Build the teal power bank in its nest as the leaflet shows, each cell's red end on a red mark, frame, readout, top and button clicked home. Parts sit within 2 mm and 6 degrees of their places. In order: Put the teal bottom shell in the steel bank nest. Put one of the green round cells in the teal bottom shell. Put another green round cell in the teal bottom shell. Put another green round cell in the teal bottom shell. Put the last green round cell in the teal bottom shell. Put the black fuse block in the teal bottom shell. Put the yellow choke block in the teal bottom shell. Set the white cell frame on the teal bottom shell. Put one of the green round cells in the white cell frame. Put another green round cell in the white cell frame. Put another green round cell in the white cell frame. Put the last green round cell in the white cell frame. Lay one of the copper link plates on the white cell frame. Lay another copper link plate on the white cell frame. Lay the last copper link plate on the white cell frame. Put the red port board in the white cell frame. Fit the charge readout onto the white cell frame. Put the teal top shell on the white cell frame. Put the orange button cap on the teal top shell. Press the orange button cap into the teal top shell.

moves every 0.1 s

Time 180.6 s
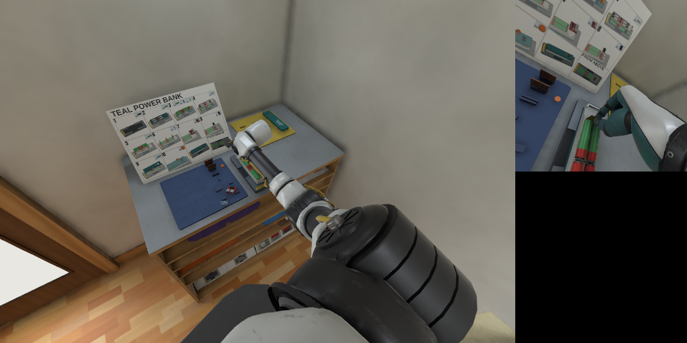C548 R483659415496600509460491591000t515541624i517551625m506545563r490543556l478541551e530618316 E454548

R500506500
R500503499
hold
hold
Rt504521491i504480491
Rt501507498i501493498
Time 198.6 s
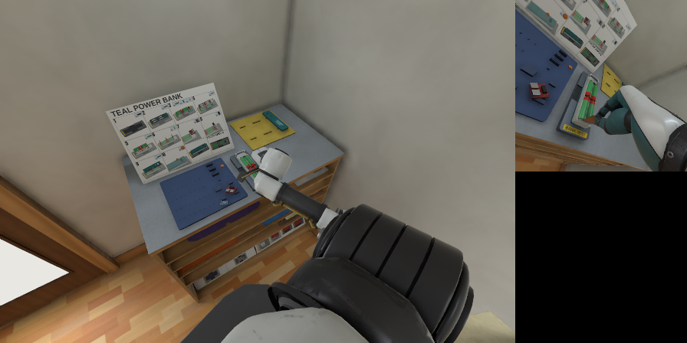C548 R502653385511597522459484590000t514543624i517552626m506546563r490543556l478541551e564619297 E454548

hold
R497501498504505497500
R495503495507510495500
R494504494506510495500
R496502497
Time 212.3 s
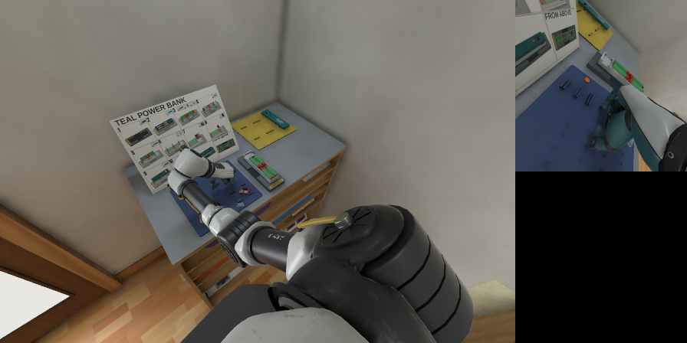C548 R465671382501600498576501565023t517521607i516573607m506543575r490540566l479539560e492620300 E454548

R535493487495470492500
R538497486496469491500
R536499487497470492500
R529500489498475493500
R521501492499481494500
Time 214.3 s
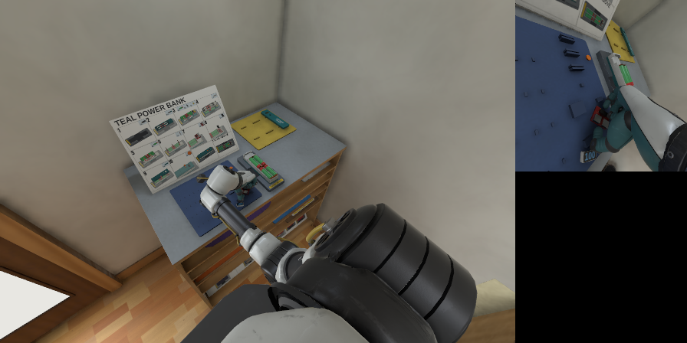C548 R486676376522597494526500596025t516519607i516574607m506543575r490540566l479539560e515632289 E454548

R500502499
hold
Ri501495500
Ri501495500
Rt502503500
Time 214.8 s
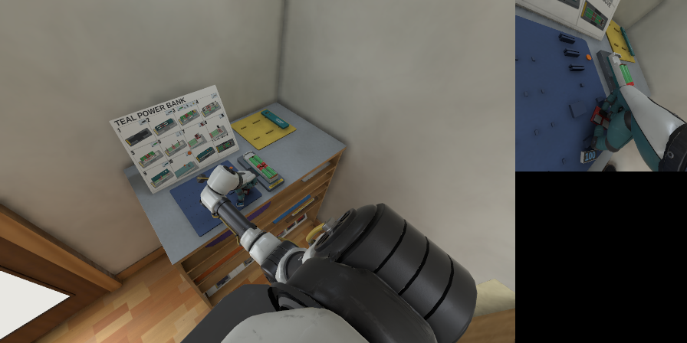C548 R486676376522597494526500596018t515522607i517568608m506543575r490540566l479539560e515632290 E454548

R500499499t502501499i500499499
R500496498t502505498i500496498m500500497r500500498l500500498
R499491498t502508497i501493496r500500497
R499487499t500505499i501495498m500500497l501500497
R499489499t499501500i500497499m500500497r500500497
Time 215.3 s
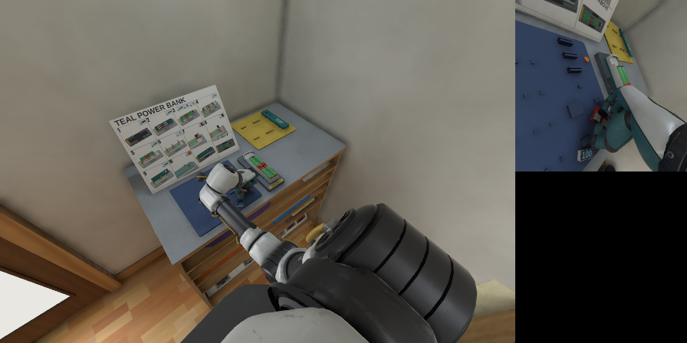C548 R486674376522597494526500596016t517525606i517567607m506543571r490540563l479539557e515632289 E454548

Rm500500497r500500497l501501498
Rm500500497l500500498
R500498499t500503499i501494498m500500497r500500497l500500498
hold
R497495500500503501500m500500497r500501497l500501498
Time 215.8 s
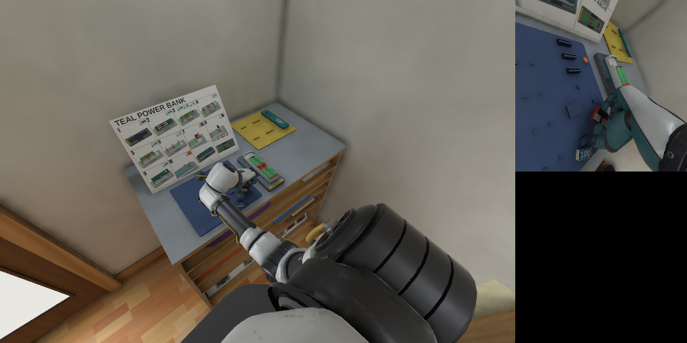C548 R486673376522597494527500596016t517525607i517567608m507543567r490540560l479540554e515632289 E454548

R492489502501507502500
R483487506503513504500
R473491509505519506500t499503499m500501498r499501499l500501499
R464496511506526507500
R459498513508530507500
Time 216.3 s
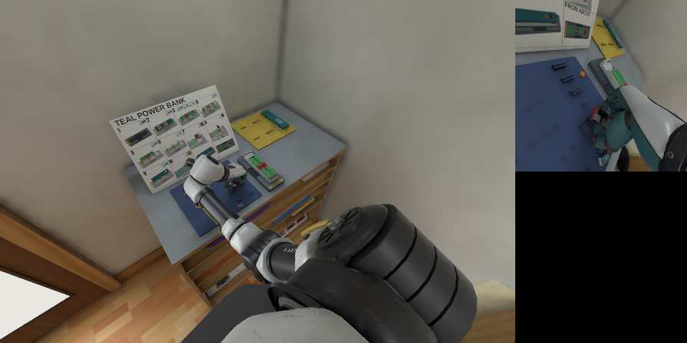C548 R474670380512599495555498584016t517525607i517567608m507544564r490542557l478541552e503628294 E454548

R459500513509530507500t499504498i501493497r500501499l500500499
R464504511509527506500t499505498i501492497
R473509507507520504500t499506497i502491496m500501499r500501499
R485516504504513502500t499507497i502490496r500501499
R493516501502506502500t499508497i502489495
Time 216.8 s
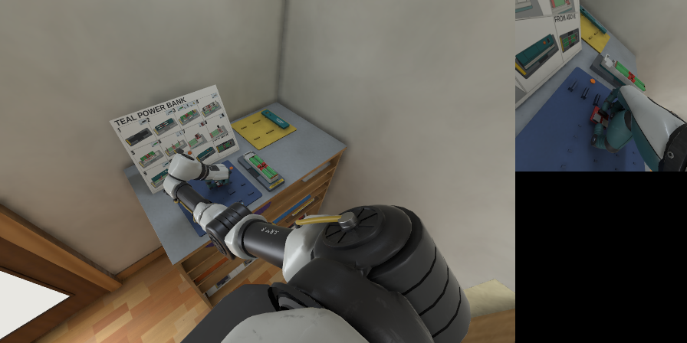C548 R460675385505600503581494558017t516525607i518568608m507545563r490543556l478541551e485614304 E454548

R498509499501502501500
Rt500507498i502490496l500501499
Rt499504498i501493497
Rt499503499
Rt499502499i500495498l501500500
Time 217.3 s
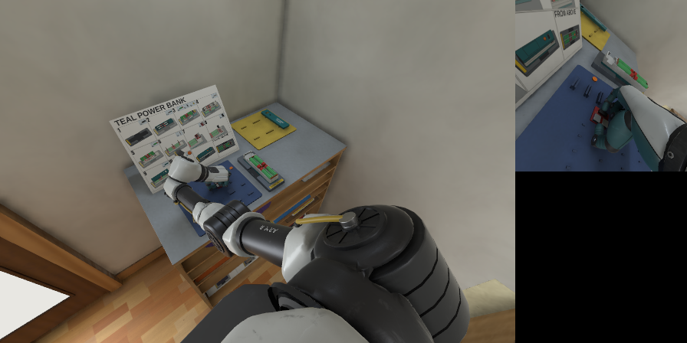C548 R459677385504600504581494558017t516525607i517568608m507545563r490543556l478542551e483612305 E454548

Rt500501500i501498500l500500501
Rt500499500i500501500
Rt500496500i500503500
Rt500494501i500505500
Rt498490501i499510500m500499505r500498503l500500501
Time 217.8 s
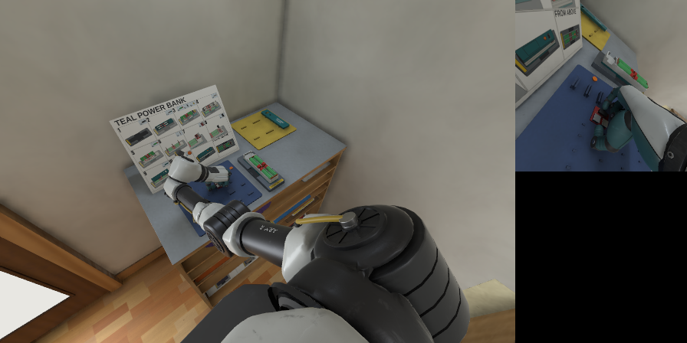C548 R460677385504600504581494558022t516521607i517572608m507545563r490543556l477542551e483612305 E454548

Rt498490500i499507499m500498507r500497504l501497503
Rt498491500m500498507r500498507l502496505
Rt500494499m500500506l501498505
Rt502495499m500500505r500499503
Rt502496499r500500502l500501503
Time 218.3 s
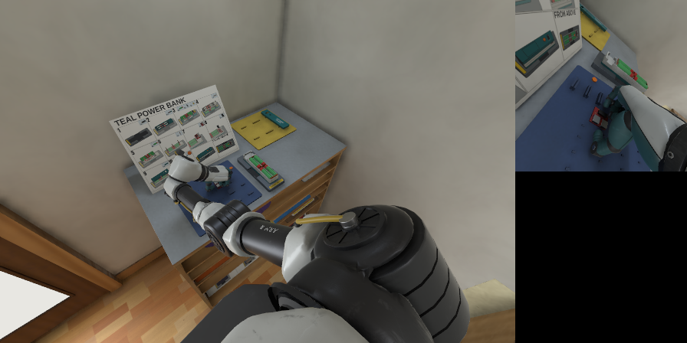C548 R459676385504600504581495558032t514514607i516577607m507544573r490540563l478539557e483612305 E454548

Rr500500502
R499498498t503498499r500500502
R499489498500498500500r500500502
R500481498500496500500
R501480499500489500500t500502499
R501488499500481500500t499503499
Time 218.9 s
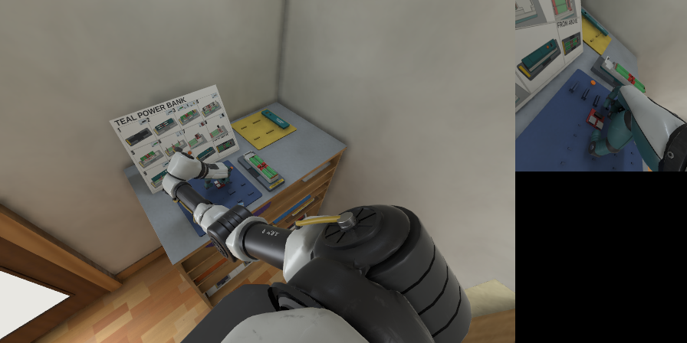C548 R459671385503600504577495563032t517514608i516577607m506543574r490540566l478540559e486616302 E454548

R501495499500473500500
R500497500499468501500
R500498500499465501500
R500498500499463501500
R500498499499463500500
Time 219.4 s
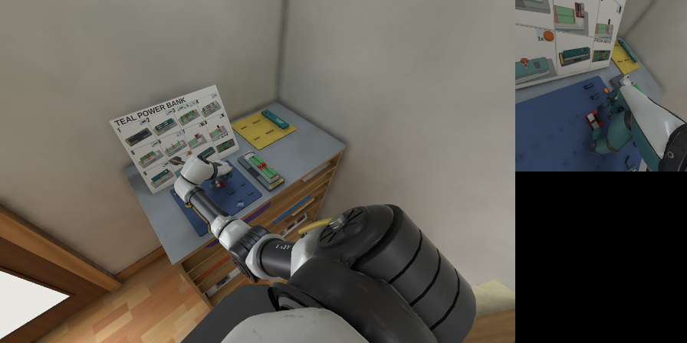C548 R459671385500600503533497594029t516516607i516577607m506543574r490540566l478540559e498626295 E454548

R500498500499463500500
R500498500499463500500
R500498500499463500500
R500498499499465500500
R500498499499467500500
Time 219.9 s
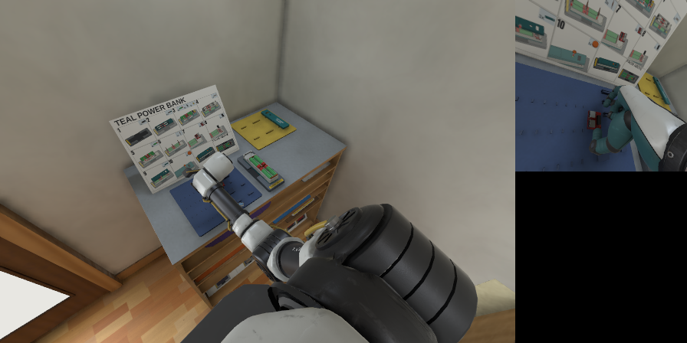C548 R459671386500600501471499596029t516516607i516577607m506543574r490540566l478540559e511629296 E454548

R500498499499473500500
R500498500499479500500
R500498499500488500500
hold
hold
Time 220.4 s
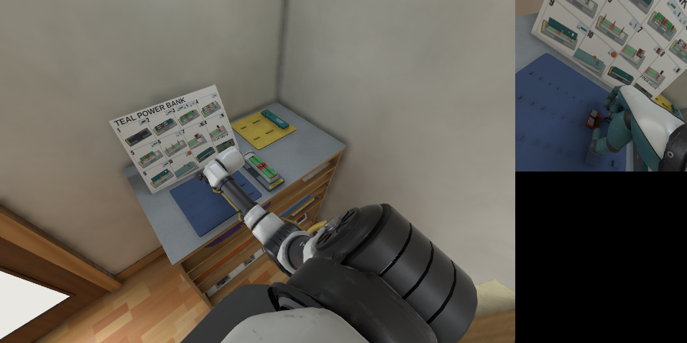C548 R459670386500600500444500583029t516516607i516577607m506543574r490540566l478540559e517628299 E454548

hold
R500504499500500500500
R501510499
R500512499
R500510499500499500500
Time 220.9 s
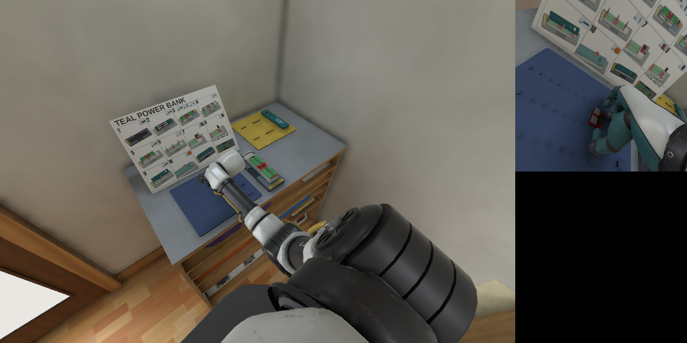C548 R459674386500600500443500582029t516516607i516577607m506543574r490540566l478540559e517628299 E454548

R500508498
R500507498
hold
hold
R500499499
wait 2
Rt500505499i500495500
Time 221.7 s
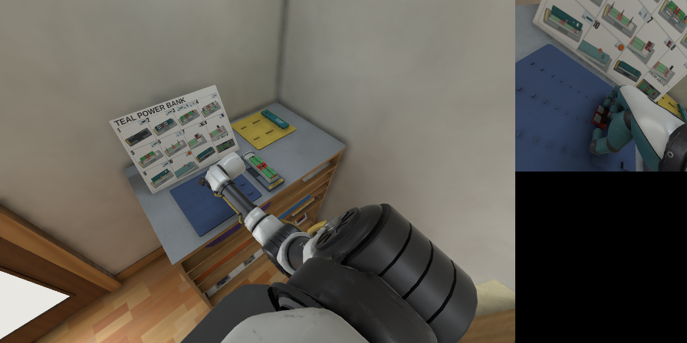C548 R459677386500600500443500582029t516516607i516577607m506543574r490540566l478540559e516629299 E454548

hold
hold
Rt501504500i501495500
Ri501495500
hold
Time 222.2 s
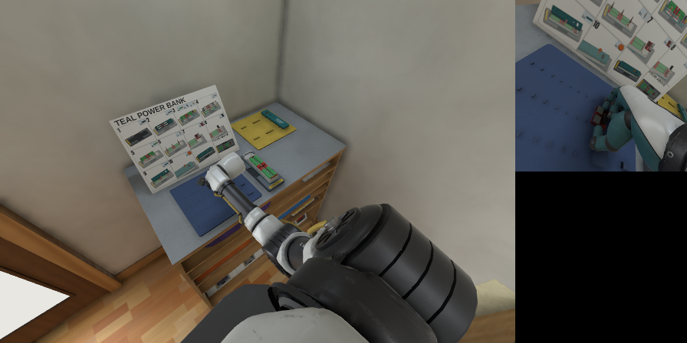C548 R459677386500600500443500582021t517521606i517570608m506543574r490540566l478540559e516629299 E454548

Rt499498500i499500500
Rt499502499i500497499m500500499r500500499
R500492500500501500500m500500497r500500497l501500498
R501478501500502500500t500504499i501496499
R505467505500507501500t500504499i501495499m500500497r500500497l500500498
R511465510500515501500t500504499i501493498m500500497r500501498l500500498
R517470516499524502500m500500497r500500497l500500498
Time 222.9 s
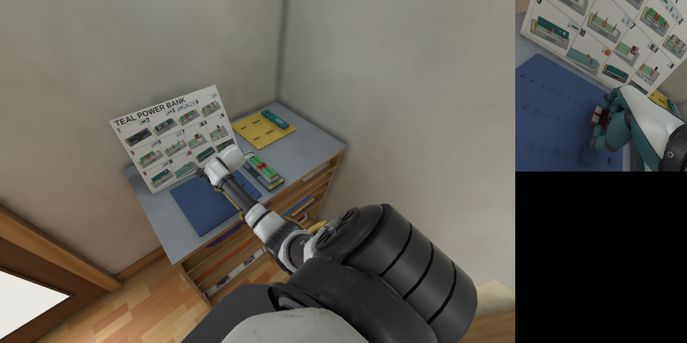C548 R461667388499600499451500587020t517522607i517570608m507544570r490540563l479540557e517628301 E454548

R522477521499530503500m500500497l501501498
R525485525499534504500m500500497r500500497l501501498
R527491527500537504500m500500497l500501498
R527495527500539504500t500506498i501492497m500500497r500501497l500500498
R527497527501538503500i501491497l500500498
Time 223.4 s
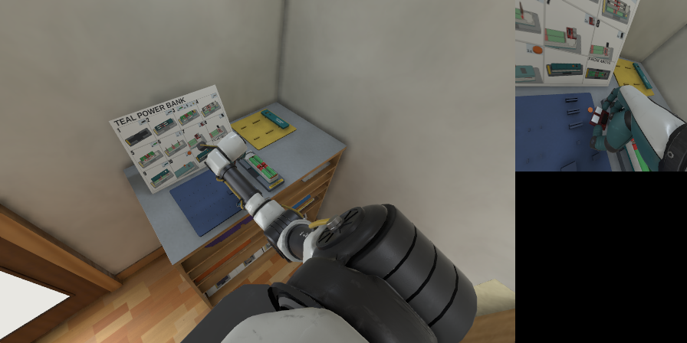C548 R473661400492600500508500600020t517522607i517570608m507544565r490541559l479541553e516624307 E454548

R527498527501538503500t500508497i502490496m500501498r500501498l500501498
R527498526502538503500t500509497i502489496
R525498524503536503500t500511496i502488495r500501499l500501499
R523498522503533502500m500501499
R518501517502527502500r499501499
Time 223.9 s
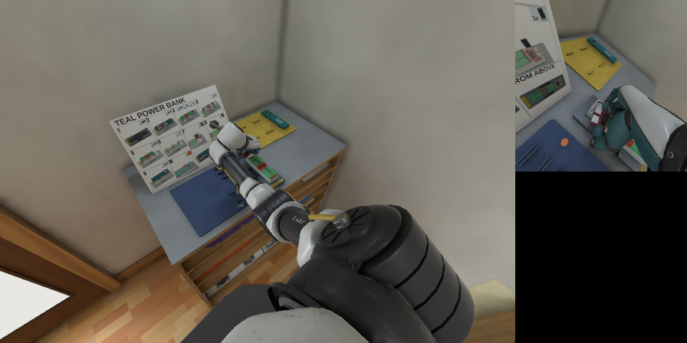C548 R486661414489599509565500576021t517522607i517570608m507545563r490542557l478542551e509616316 E454548

R513505512502519501500r499501499
R508506506501511500500t500509497i502489496
R503502501501505500500t500506497i501493497r500501499
Rt500505498i501494498
R500498498
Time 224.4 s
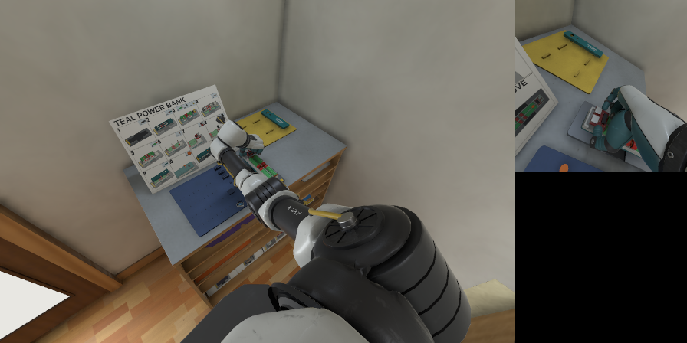C548 R489663418490599513578500563021t517522607i517570608m507545563r490543556l478542551e505611320 E454548

hold
hold
R500500499498500503500
R500501500495500507500
R501502501494499508500
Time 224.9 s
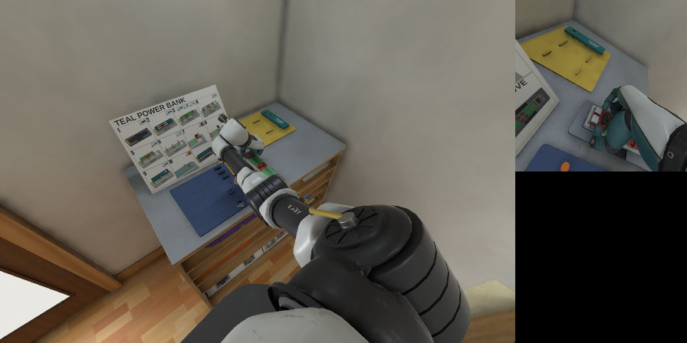C548 R489664418485598509578507563021t517522607i517570608m507545563r490543556l478542551e505610321 E454548

R501501500495499507500
R500501498497500505500
R500500499
R500501499
R500501499
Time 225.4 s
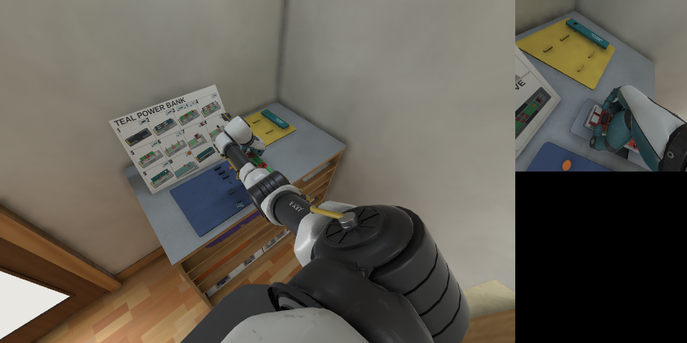C548 R489666418479598505577513562021t517522607i517570608m507545563r490543556l478542551e506608323 E454548

R499501499501500500500
R499500499502500501500
R500499499505500503500
R501499499506500505500i501493497
R502500499505500503500t500506497i501492497
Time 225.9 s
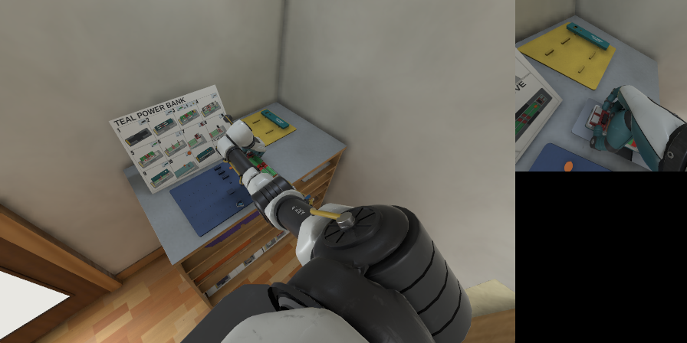C548 R489667419475596511577513563021t517522607i517570608m507545563r490543556l478542551e509611321 E454548

R502499499503500500500t500504498i501494498
R500499498505499496500
R500500498506500493500
R499502498505500494500
R499503498
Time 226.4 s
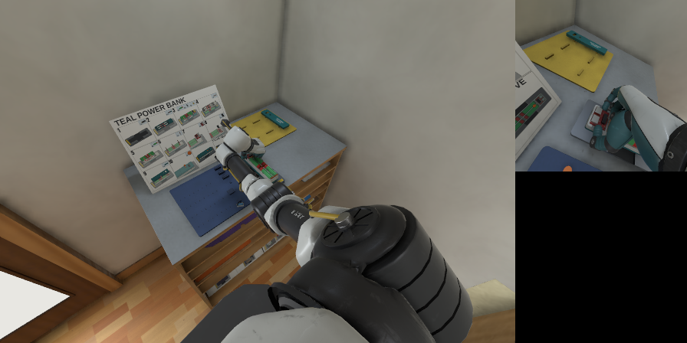C548 R489668419482597518577503564021t517522607i517570608m507545563r490543556l478542551e509614319 E454548

hold
hold
Rt499505497i501493497
R500498498t499506497i501492497
Rt500507497i502491496
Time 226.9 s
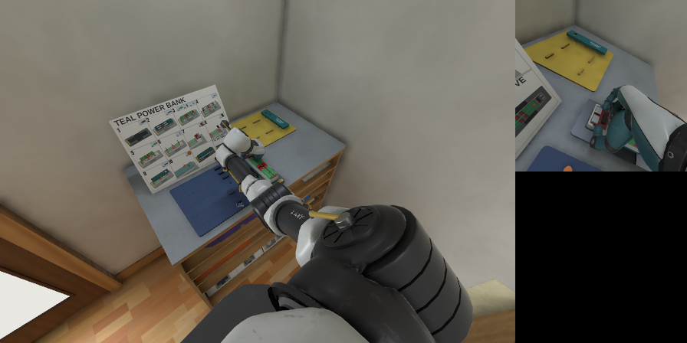C548 R489669419482597518577503564021t517522607i517570608m507545563r490543556l478542551e508614318 E454548

Rt500504499i501495499
Rt501500500i500499500
Rt500497500i499502500
Rt499495500i499505500
Rt498493500i499509499m500499503r500499502l500499501
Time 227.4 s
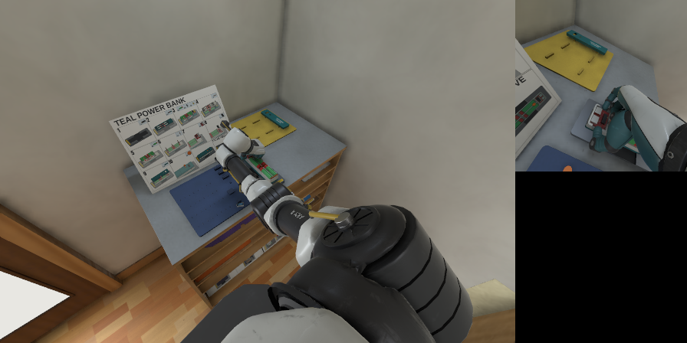C548 R489669419482597518577503564026t517518607i516573609m507545563r490543556l478542551e508614318 E454548

Rt499497500i499506499m500499506r500498506l500500503
Ri500503499r500499504l500499504
Rm500500506r500497505l501497504
R500492498m500500505r500499505l501498505
R500480496m500499505
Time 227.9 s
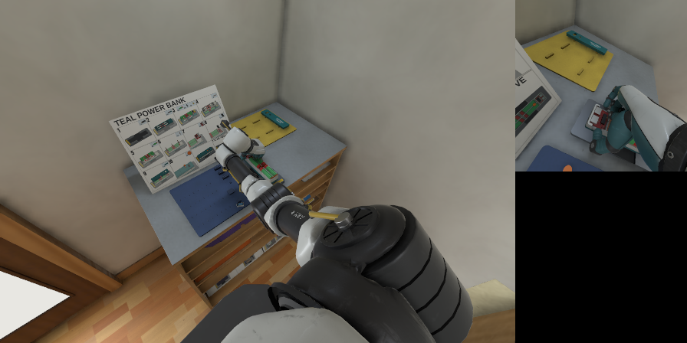C548 R489667418482597518577503564030t516516607i516577607m507544572r490540563l479539557e509614318 E454548

R499474485500503499500r500501503
R496478466500508499500r500500502l500500502
R492487448499513499500
R490493437499515499500
R490497431499516498500
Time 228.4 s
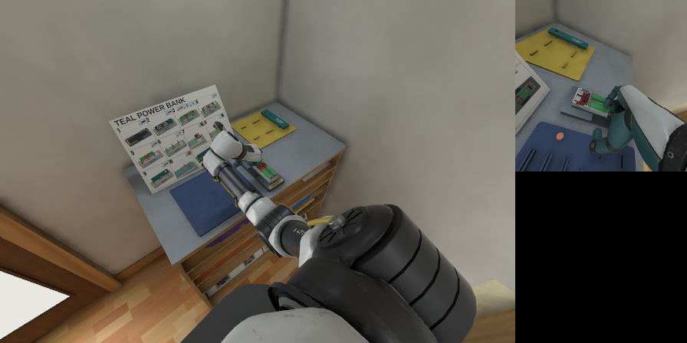C548 R487660401486597520585502552029t516516607i516577607m506543574r490540566l478539560e511623308 E454548

R490499429498517498500
R490501431498517498500
R490503433498517499500
R491510439498515499500
R493518451498512499500
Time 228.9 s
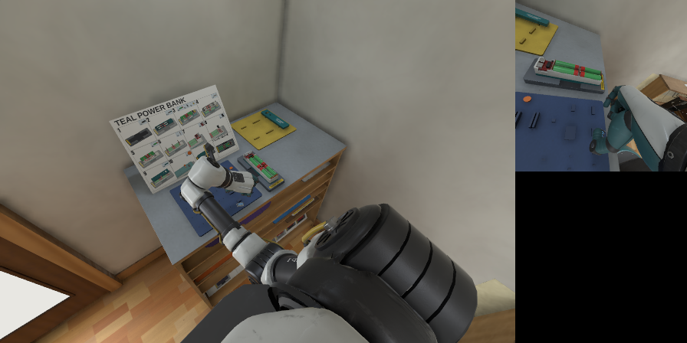C548 R483663367494598521597501525029t516516607i516577607m506543574r490540566l478539560e506631288 E454548

R496524467499508499500
R498525482
R499519492500502500500
R499509497
hold
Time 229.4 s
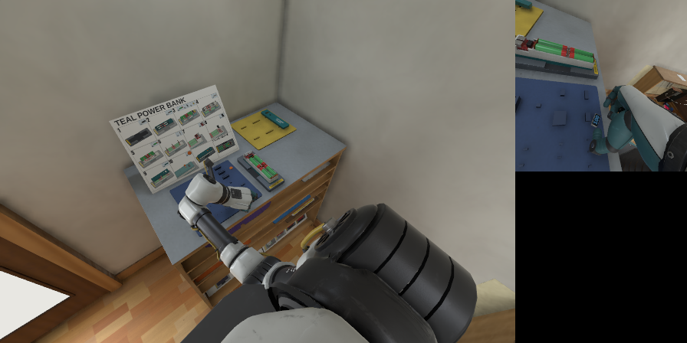C548 R482672360496598521598500519029t516516607i516577607m506543574r490540566l478539560e505633280 E454548

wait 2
Rt501506499i501495500
hold
Ri500495500
Rt500501500i500499500
Rt500503499i500496498m500500498r500501498l501500498
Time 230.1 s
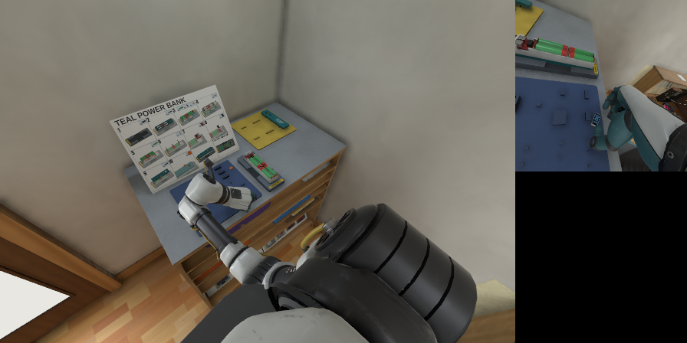C548 R482672360496598520598500519021t517522606i517572607m506543574r490540566l478539560e505633280 E454548

Rt499498500i500498500m500500501r500501500l501500500
Rt500503499i501494499m500500499r500500498l500500498
Rt500499501i500501501m500500501r500500501l500500501
hold
hold
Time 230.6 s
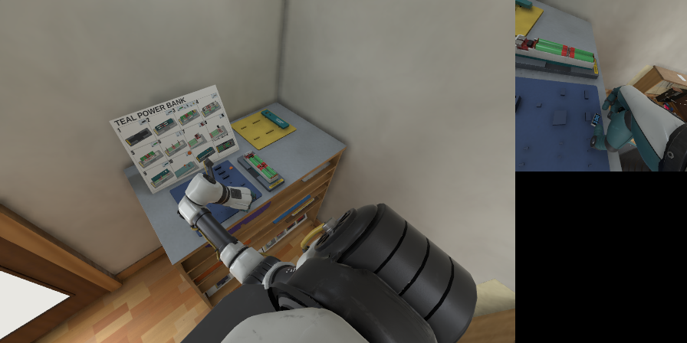C548 R482672360496598521598500519019t516523606i517570607m506543574r490540566l479539560e505633280 E454548

R499501500
R499505501
R499508501
R499509501
R498507501500500500500
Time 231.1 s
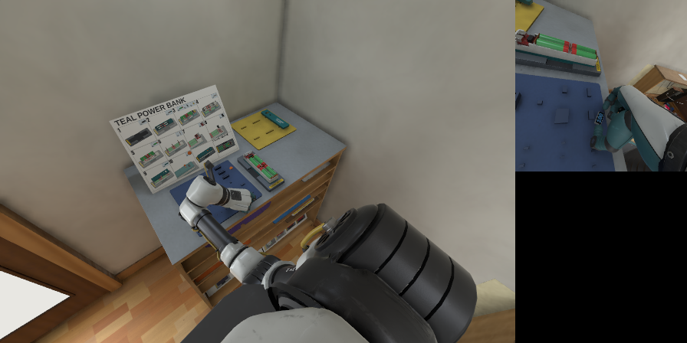C548 R481675361496598520598500519020t516522607i517571607m506543574r490541566l479539560e505632281 E454548

R499506500
R499503499
R500501499
hold
R500499499
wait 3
Rt501505500i500495501
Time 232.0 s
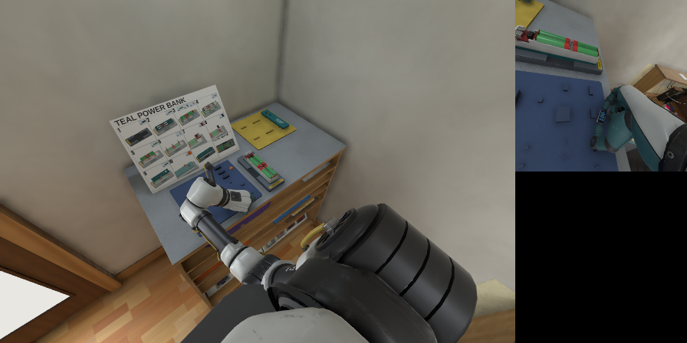C548 R481677361496598520598500519020t517522607i517571607m506543574r490541566l479539560e505632281 E454548

Ri500495500
hold
R500499499i501495500
Rt500502500i501495500
Rt499498500i500499500
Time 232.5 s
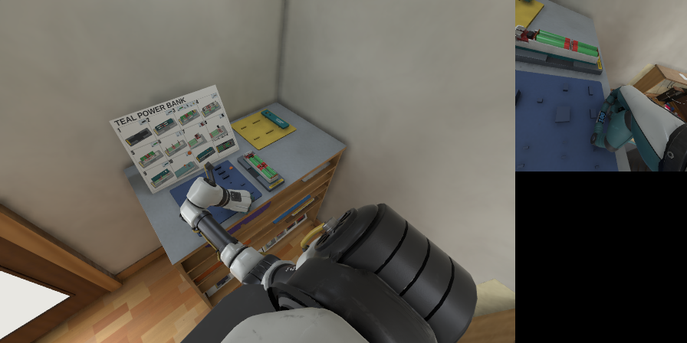C548 R481677361496598520598500519012t517527607i518564608m507543574r490541566l479539560e505632281 E454548

Rt500505498i501494497m500500499r500500499l500500499
Rt501513494i502488493m500500497r500500497l500500497
Rt502519492i503484491l501500497
Rt502517492i503484491m500500497r500500497
Rt502520491i504481490m500500497r500500497l501501497
